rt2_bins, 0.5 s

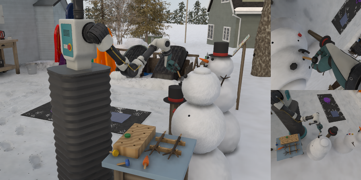R 602 -292 1074, 56 -58 -59, 6 73 -68, 12, tips 15 29 124, 15 68 125, 6 45 63, -10 42 56, -22 42 51. Base. Camera -805 -1447 1451, 63 72 -28, 75 -66 0

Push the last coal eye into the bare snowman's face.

0 174 133 134 106 148 187 255 128 128 128 128 128 128 128 128 128 128 128 128 128 128 128 128 128 128
